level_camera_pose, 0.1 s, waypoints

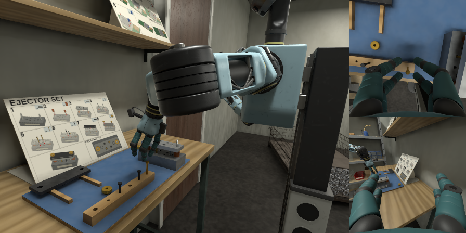R 109 68 1185, -82 7 -56, -56 -2 83, 112, tips 19 -66 131, 19 66 131, -19 66 131, -19 -66 131. L -93 255 622, -25 96 10, 37 0 93, 22, tips 19 19 131, 19 -19 131, -19 -19 131, -19 19 131. Base. Camera 1226, 1 20 98, 100 -4 0
R527517546418507444444498583112t500500500i500500500m500500500r500500500 L477564405475596510537500593022t500500500i500500500m500500500r500500500 B500500500

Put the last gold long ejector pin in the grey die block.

R527517546418507444444497583112 L477566405475596510537500593022 B501499500
